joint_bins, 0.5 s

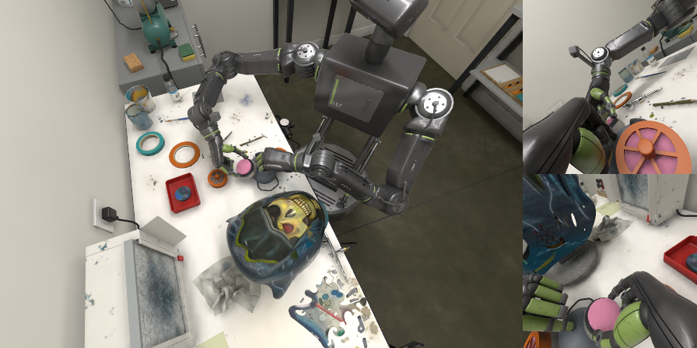R joints 69 67 -64 96 117 -61 30, 475 -220 68, -34 71 -62, 94 22 -26, 35, tips 16 12 125, 15 80 126, 6 45 65, -10 42 58, -21 41 52. L joints 52 11 -53 107 55 -55 1, 428 -160 70, 16 -50 -85, -25 81 -53, 0, tips 21 -44 81, 17 -50 125, 6 -43 74, -10 -41 66, -22 -39 59. Torso joints 233. Base. Camera 757 101 786, -36 -30 -88, -56 83 -5

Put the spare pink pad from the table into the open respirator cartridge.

128 128 128 128 127 127 129 126 128 122 128 128 136 128 128 128 133 128 126 132 128 128 130 128 128 128 128 128 128 128 0 128 128 128 128 128 128 128 128 128 128 128 128 128 128 128 128 128 128 128
